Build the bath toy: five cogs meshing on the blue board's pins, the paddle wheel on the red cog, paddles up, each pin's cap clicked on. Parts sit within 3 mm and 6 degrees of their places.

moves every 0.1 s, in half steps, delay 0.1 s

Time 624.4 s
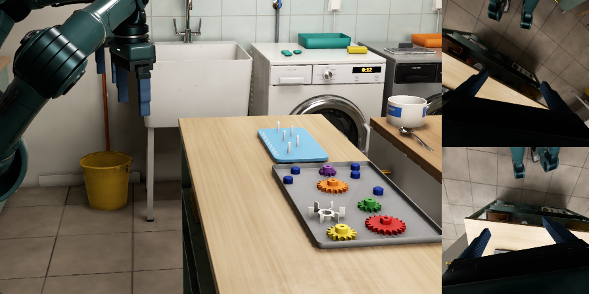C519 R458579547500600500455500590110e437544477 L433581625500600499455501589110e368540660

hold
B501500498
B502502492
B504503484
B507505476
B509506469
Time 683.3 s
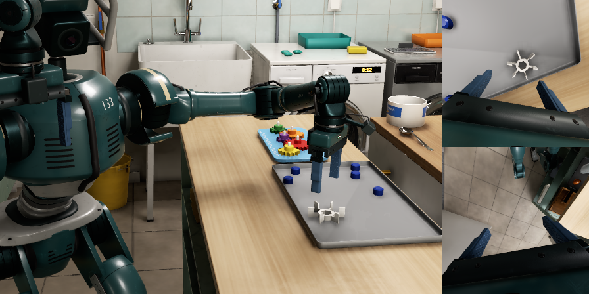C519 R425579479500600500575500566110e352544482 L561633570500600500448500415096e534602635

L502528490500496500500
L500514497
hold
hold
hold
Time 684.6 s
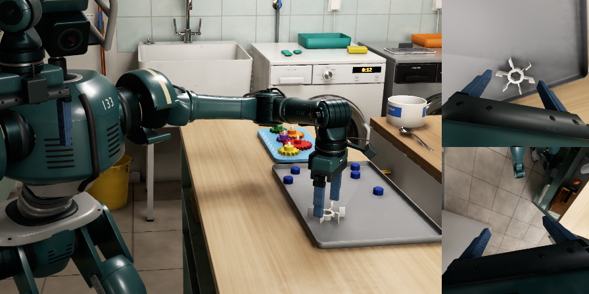C519 R425579480500600500575500566110e352544482 L561644568500600500450500413096e534605636

hold
hold
L500500500500500500460
L500500500500500500460
L500500500500500500460
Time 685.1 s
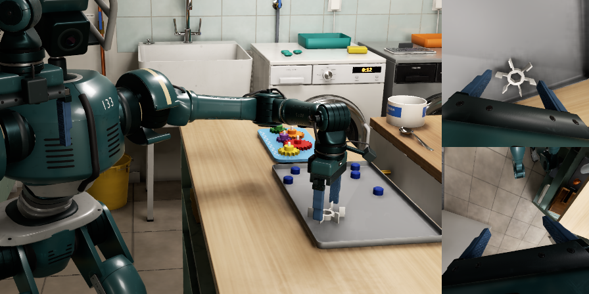C519 R425579479500600500575500566110e352544482 L561645568500600500450500413088e534605636

L500500500500500500460
L500500500500500500490
L500500500500500500490
L500500500500500500490
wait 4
L501472499
L501444501
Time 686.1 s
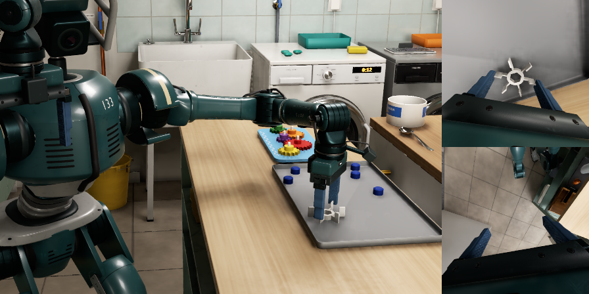C519 R425579480500600500575500566110e352544482 L561642568500600500450499413083e534604635

L500434517500502500500
L500438540
L501452569500504500500
L500470592
L502486602500504500500
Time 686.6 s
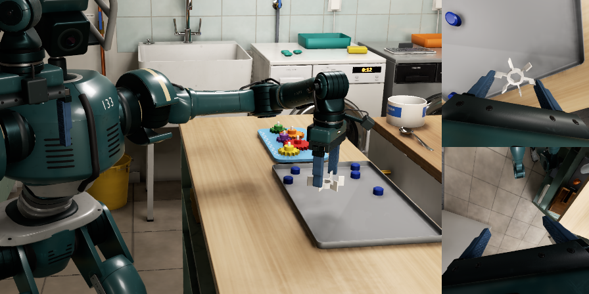C519 R425579479500600500575500566110e352544482 L561628582500600499448500415083e530599646

L500494603
L500498603501504501500
L500500603501504501500
L500500603500504500500
L502500605500504500500e437474559
